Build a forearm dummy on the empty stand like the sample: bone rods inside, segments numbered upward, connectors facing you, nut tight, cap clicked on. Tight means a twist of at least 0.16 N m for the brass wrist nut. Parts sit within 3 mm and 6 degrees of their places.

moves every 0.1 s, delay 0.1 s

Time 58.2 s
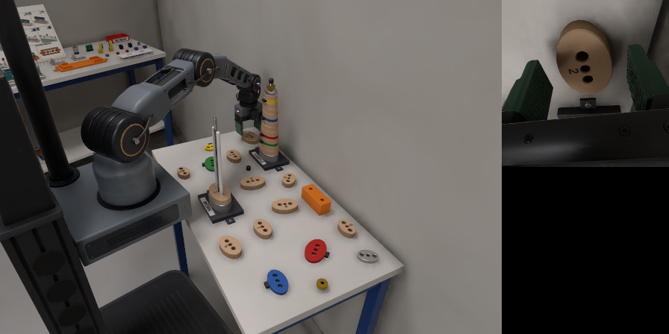C534 R499674572500600500584500554073e461586505

R499506500
R498511500
R499513500
R500512500
R500511499
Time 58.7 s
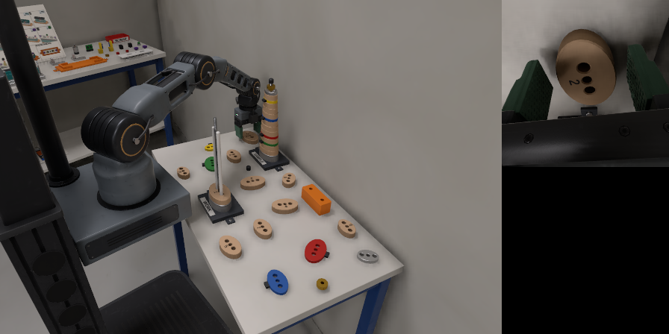C534 R499678572500600500584500554073e461589506

R500509500
R500505500
hold
hold
hold
R500500500500499500478
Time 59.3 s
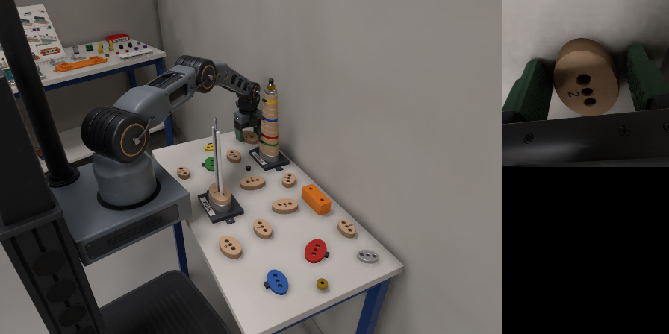C534 R499682572500600500584500554073e462591506

hold
hold
hold
hold
hold
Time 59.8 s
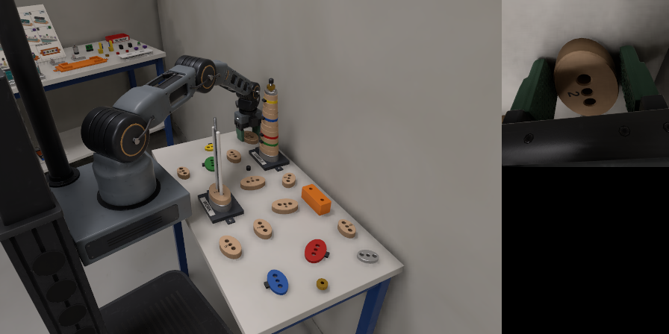C534 R499682572500600500584500555057e462591506

hold
hold
R500494500
R500483499
R499472492
R496465481500501500500
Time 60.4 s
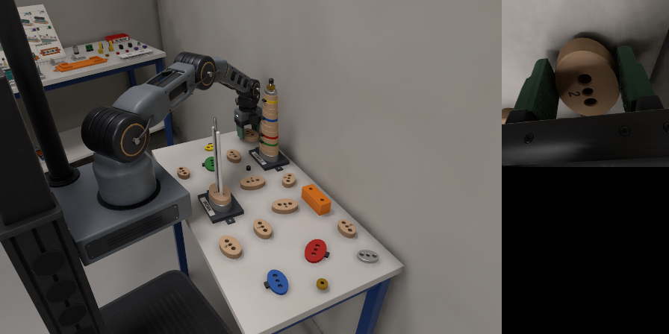C534 R499677571500600500584500555056e462589506

R494465474
R494470473
R495480480499501501500
R498490490
hold
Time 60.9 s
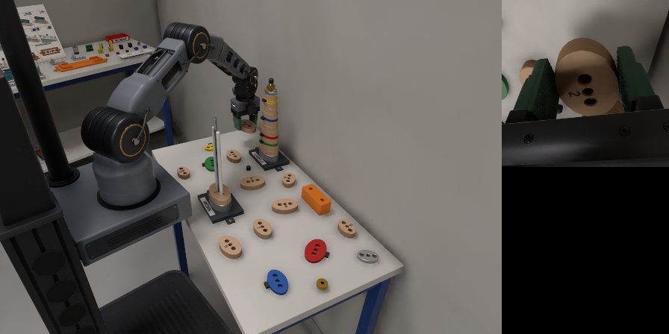C534 R496663560500600500585500553056e459567499

R500500500
hold
R498494494
R496483483
R494471471500501500500
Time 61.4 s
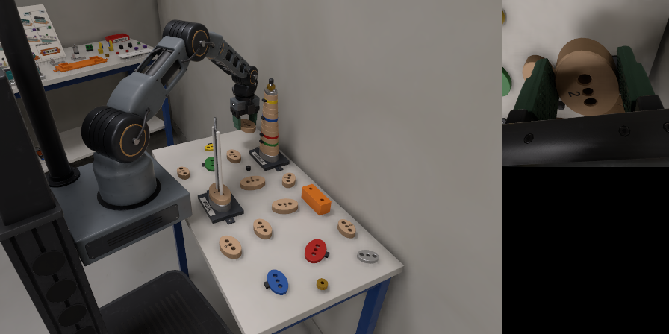C534 R496661558500600500585500553056e459566498

R492463463500502500500
R491461460500502500500
R491461459499502500500
R491461458499502500500
R490460458
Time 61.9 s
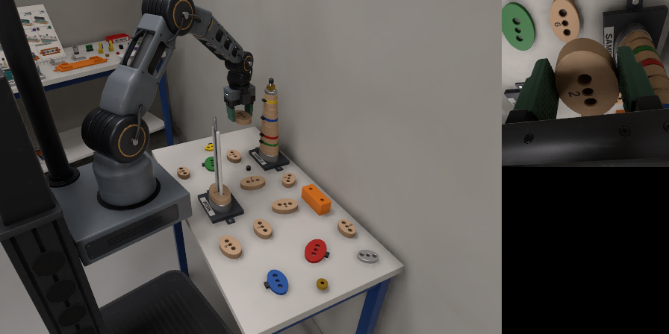C534 R492642539500600500586500551056e453545483

R490461458500502500500
R490461457499502501500
R490461457499502501500
R491462458499502500500
R491462457499502500500
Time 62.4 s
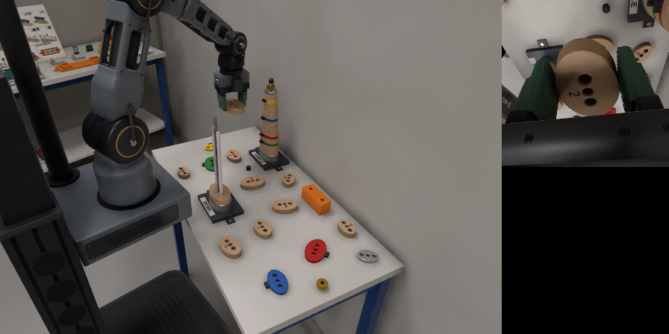C534 R487622517500600501588500548056e441530461

R490463456
R490464454500502501500
R490466453
R490470452499502500500
R489475450
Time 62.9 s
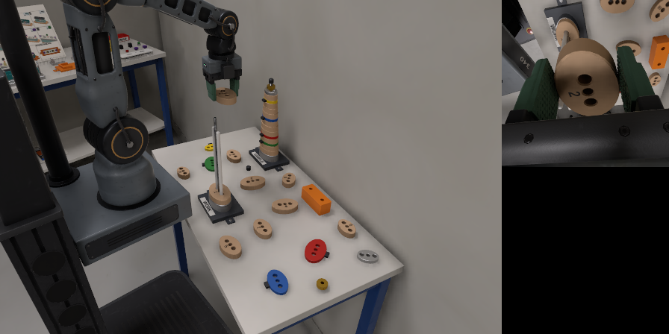C534 R482603493500600501589500545056e424525440

R490486449
R491500451
R494512463
R497517478
R500515491
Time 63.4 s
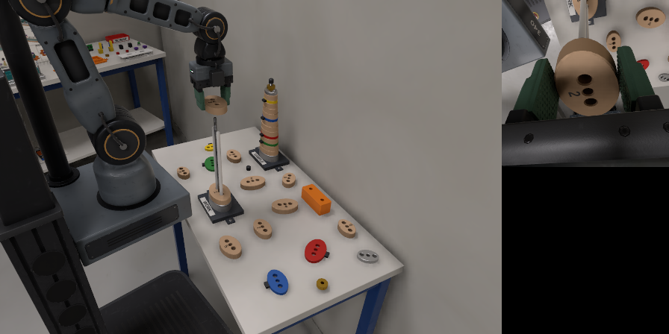C534 R477601471500600500590500544056e407527429

R500508497
hold
R500499500
hold
R500501500500500500509
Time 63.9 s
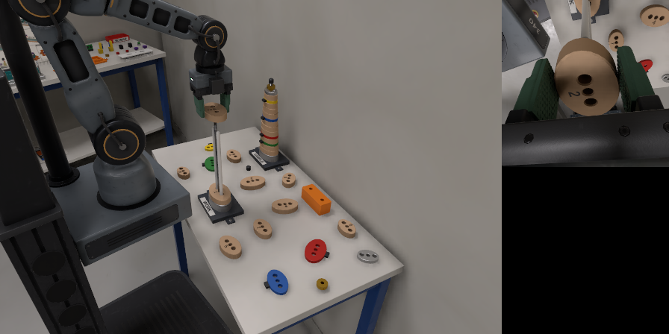C534 R477604469500600500590500544056e407527430

R500502500
R500504500
R500505500
R500507499
R500509500
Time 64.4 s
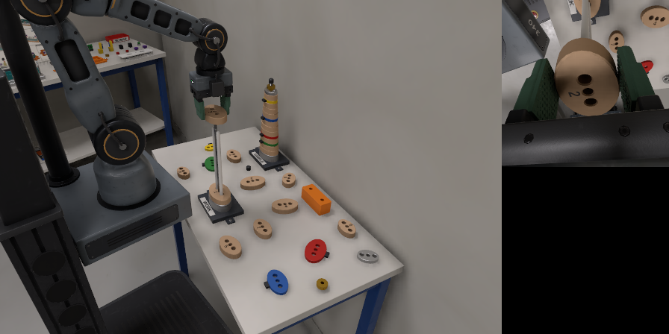C534 R477606469500600500590500544057e407527430

R500510500
R500511500501501501500
R500510500504501502500
R500508501508500503500
R500506501512500505500
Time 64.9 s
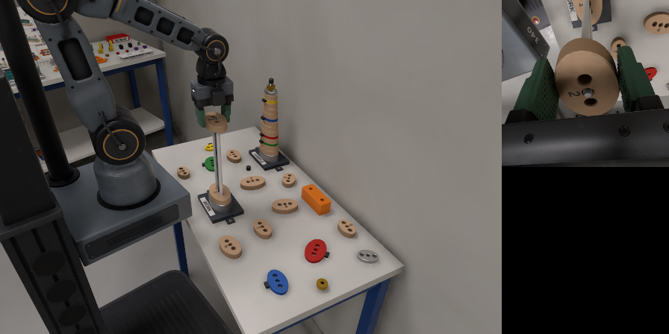C534 R477612469498600504590500543057e409526432

R499507500515500507500
R499508500516500508500
R500508500517499508500
R500507500517499508500
R500507500517500508500
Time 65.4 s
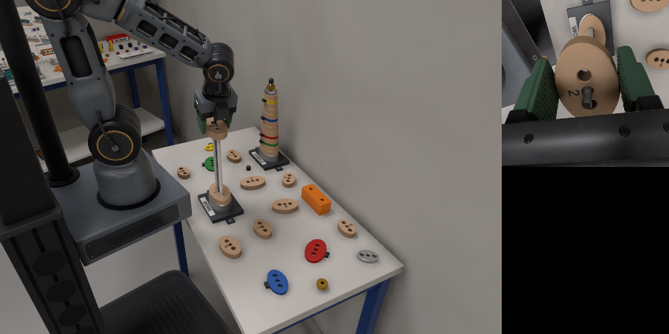C534 R477615469485594531590500544057e412525436

R500506500517500509500
R501503499517500509500
R501500499517500508500
R501499499517500508500
R501499499517500508500
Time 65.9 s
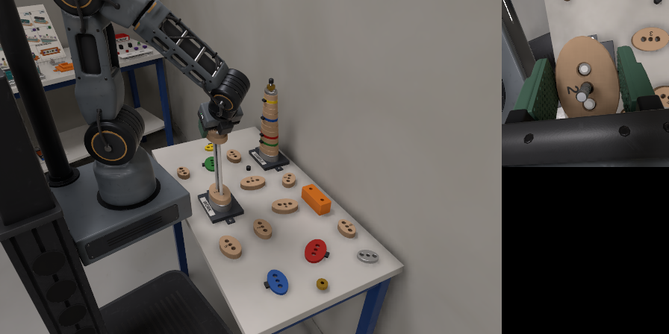C534 R477617469472576558590500544057e424525439

R501499498517500508500
R501499498517500508500
R501500498517500508500
R501510498514500507500
R501526499509500505500
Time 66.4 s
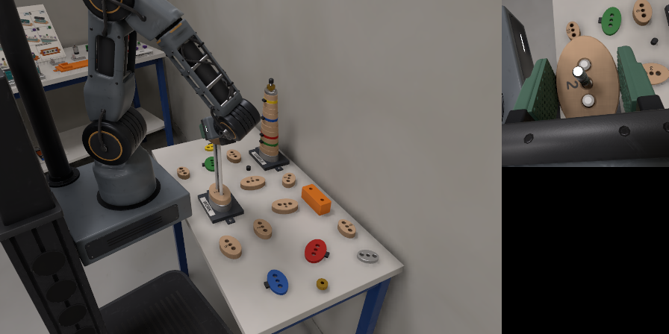C534 R477617469463550578590499543057e439526437

R501539499505499503500
R500548499
R501552499
R501553499
R501550499
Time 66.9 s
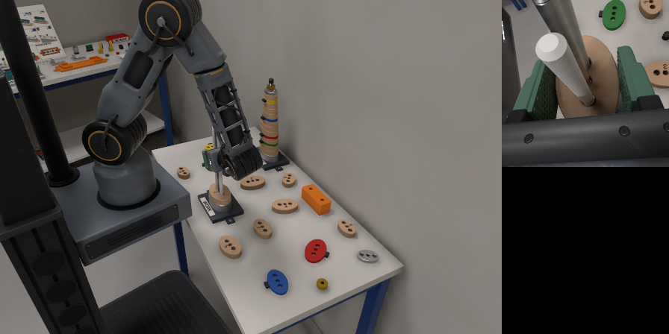C534 R477639468460542581590500544057e464537432

R501546500499501500500
R501539500
R501529500
R501520500
R501515500
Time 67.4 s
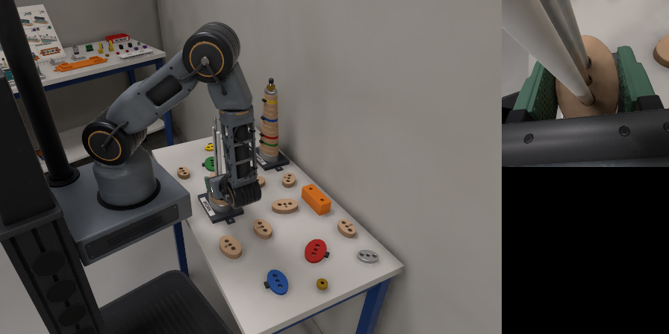C534 R477659468461542582590500543057e483553429

R501509500
R501504500
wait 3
R501500500500500499524
hold
hold
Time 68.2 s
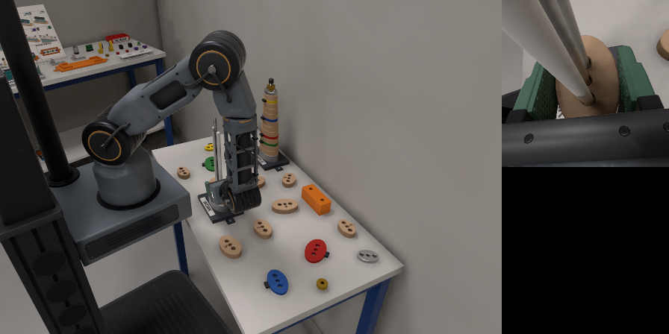C534 R477663468461543581590500544057e486557429

hold
hold
hold
R500498499
R503490493498500500500
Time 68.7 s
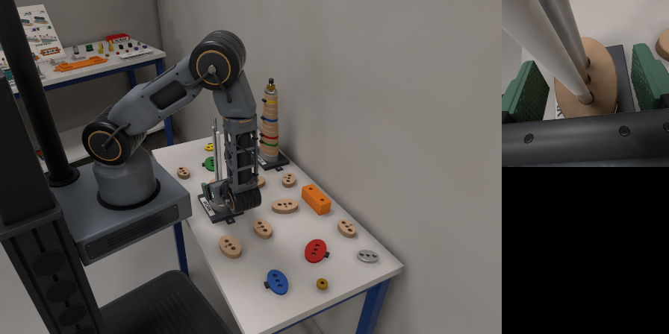C534 R477663468461543581590500544081e486557429

R506480487496500499500
R508467485494500497500
R507457488492500496500
R504450495491499495500
R502447501490499495500
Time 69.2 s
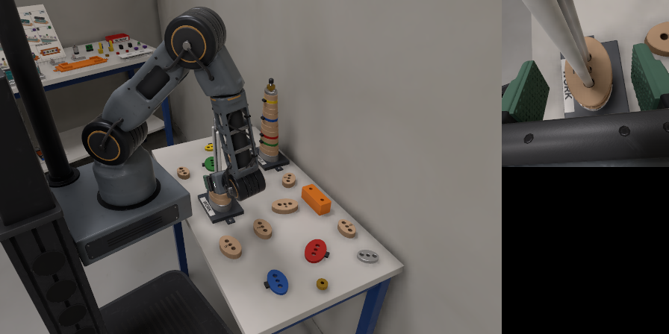C534 R480650463463551578590500543081e473543429

R499447508489501496500
R498448513489502496500
R496449518489502495500
R494452523489503495500
R492459531489504495500
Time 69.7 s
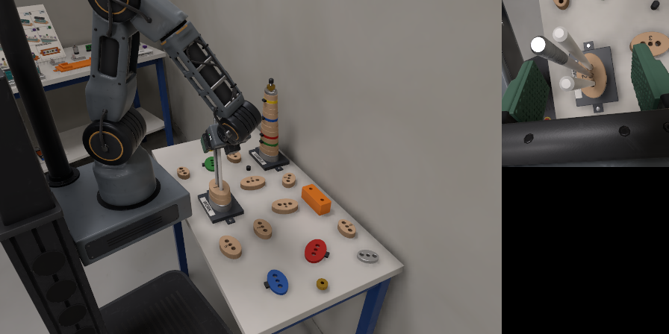C534 R480623467470569566591500542081e437526438

R490468539489503496500
R489488545488503496500
R489507547488504496500
R489524545488504495500
R491533541488504495500
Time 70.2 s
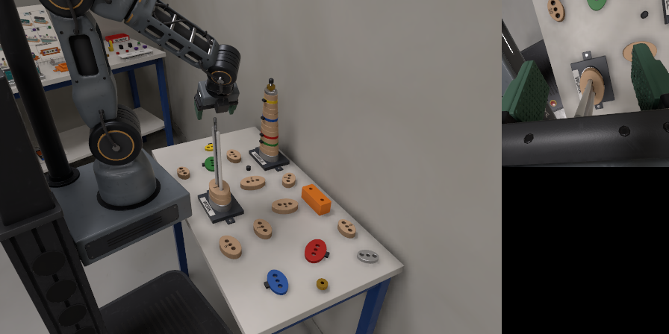C534 R475612487480584550593501535081e417525437

R492540536488505496500
R493543534488505496500
R492546532488504496500
R493546530488504497500
R493547529488504497500
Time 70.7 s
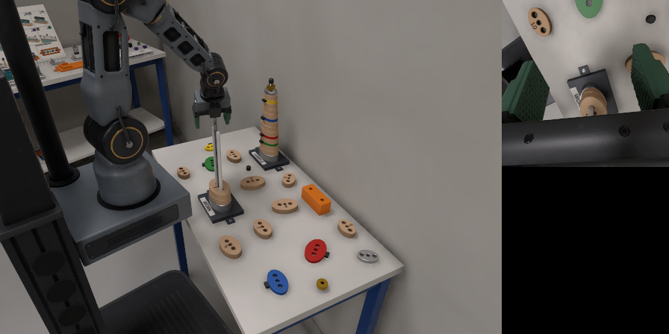C534 R471632506491595531596500528081e432526447

R493548528488504497500
R493549527489504497500
R494550525489504497500
R495549522490503498500
R496546518491503498500
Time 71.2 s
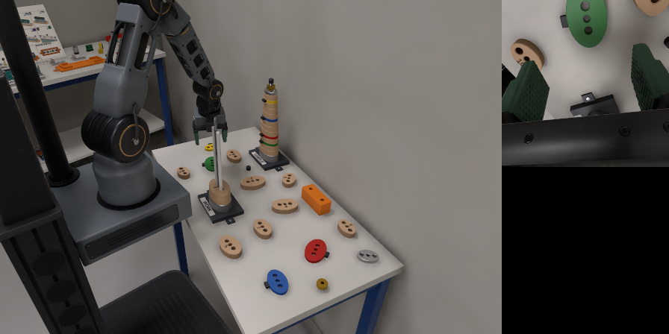C534 R467657520498599511598500521081e444536474

R497538512493502498500
R498529506495501499500
R499515502
hold
hold
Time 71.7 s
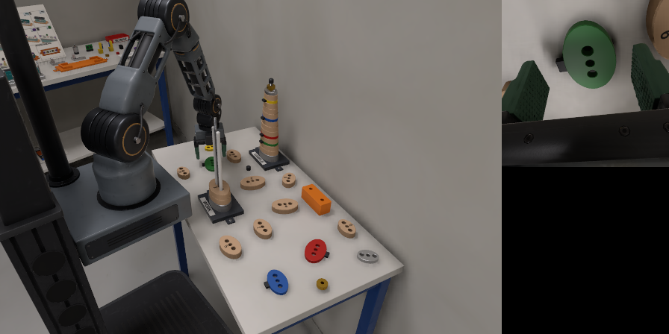C534 R466674526500600500598500518081e448549490

hold
R499509500
R499517499
R499518499
R500513500
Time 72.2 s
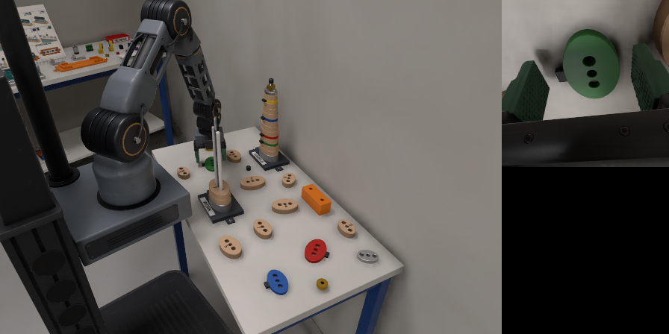C534 R466679526500600500598500518081e449551492

R500508500
hold
hold
hold
R500500500500500500478
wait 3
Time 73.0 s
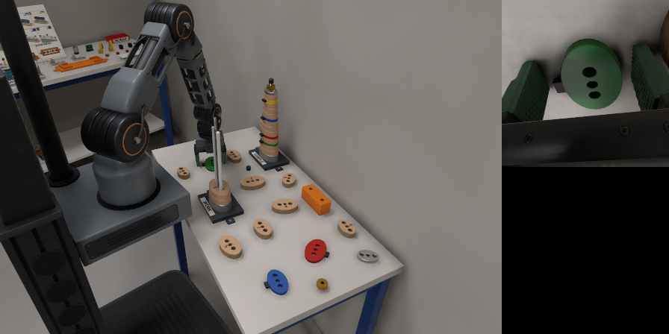C534 R466681526500600500598500518081e450554494

hold
hold
hold
hold
R500494500
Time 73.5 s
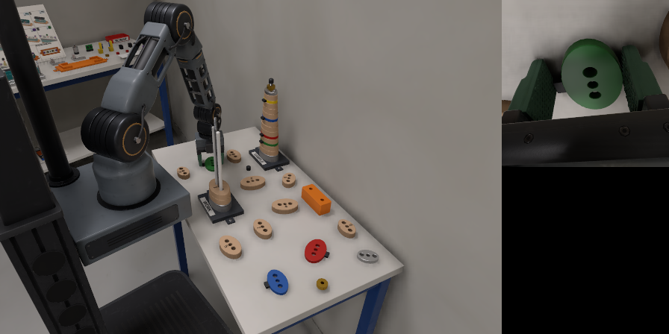C534 R466681526500600500598500518064e450554494

R500485500
R500475497
R501467494
R502464491
R502468489
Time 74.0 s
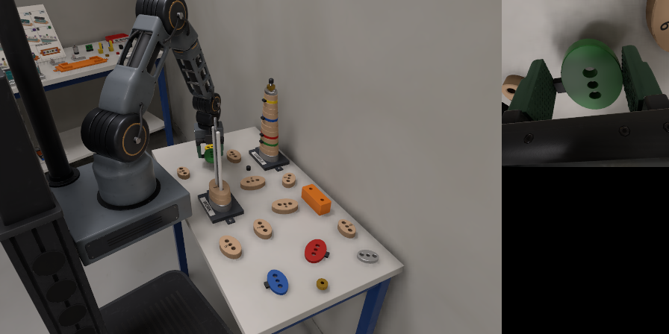C534 R466670524500600500598500518064e448547488

R502478491
R501490495
hold
hold
R501487493
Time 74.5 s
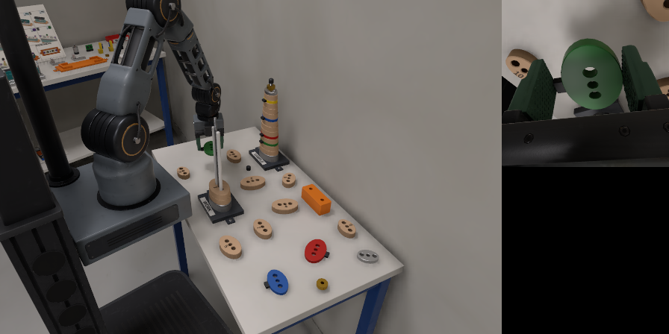C534 R467662521500600500598500518064e445540480

R503472484500499500500
R504460477500497500500
R505455474500496500500
R505453473500495500500
R505452472499495500500
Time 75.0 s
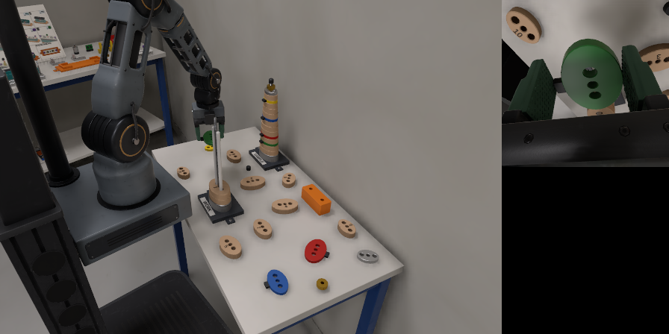C534 R468645512500600501597500522064e440532466

R505453473499495500500
R505453474499495500500
R505453472499494500500
R505452472499494500500
R506453471500494500500
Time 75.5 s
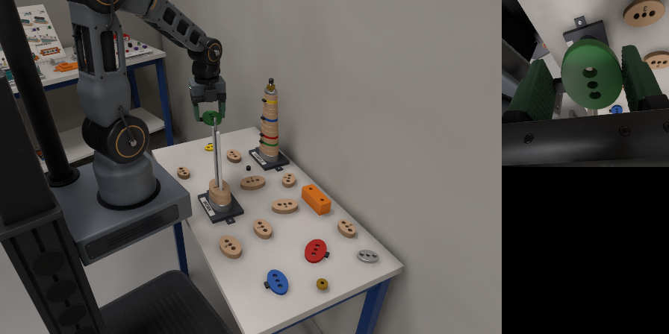C534 R471620497500600500595500532064e427525443

R506456469500494500500
R507461463499495500500
R507468460499495500500
R507483458499495500500
R507499459499496500500
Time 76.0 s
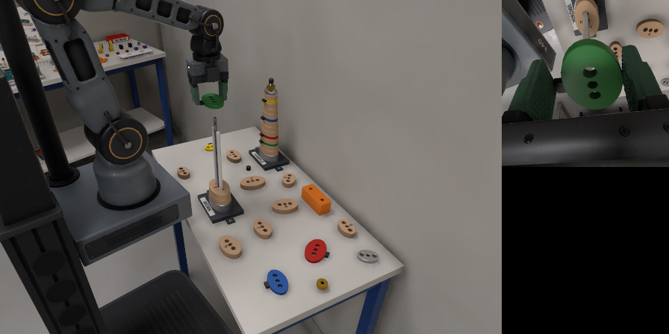C534 R474600479500600501591499541064e411526429

R505512472
R503515486499499500500
R502511496
R501504499
hold
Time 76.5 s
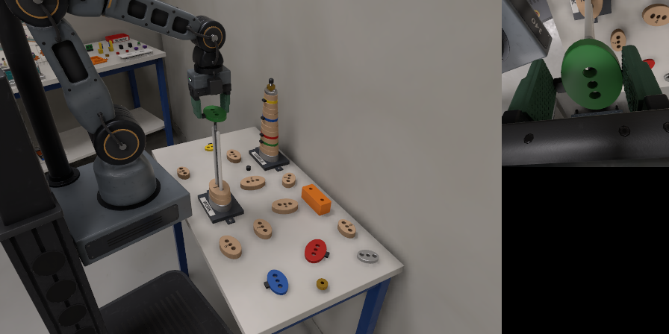C534 R476605469500600500590500544064e406527429

hold
R500502500500499500509
R500504500
R500505500
R500506500
R500508500
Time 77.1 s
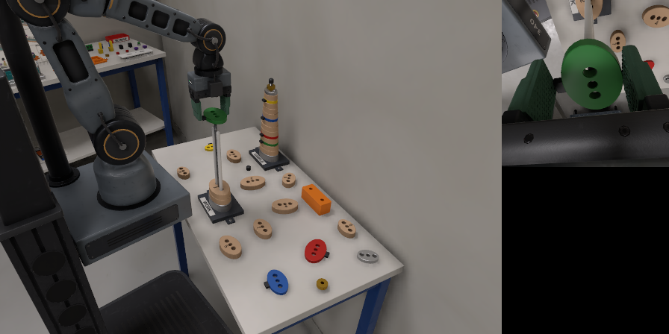C534 R476606469500600500590500544064e406527430

R500510500501500500500
R499508500504500502500
R500506500507500503500
R500507500511500505500
R500509500514500507500
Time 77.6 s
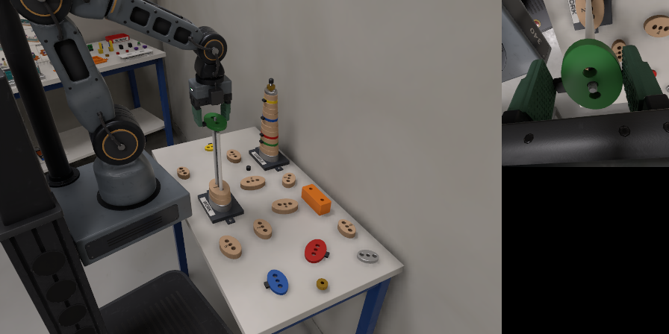C534 R476610469497600507590500544064e407527431

R500510500516500508500
R500510500516500508500
R500510500517500508500
R500510500517500508500
R500508499517500508500
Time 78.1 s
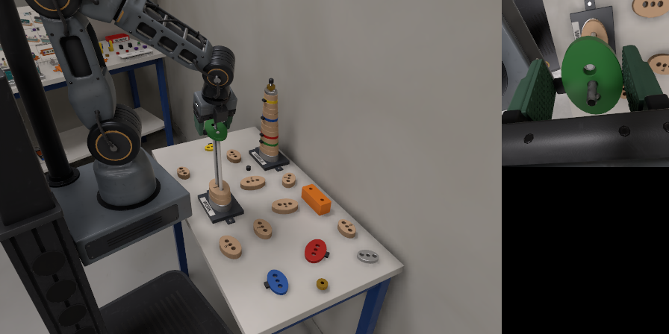C534 R476616469482592536590500544065e412525436

R501505499516500508500
R501502499516500508500
R501500499516500508500
R501499498517500508500
R501499498517500508500
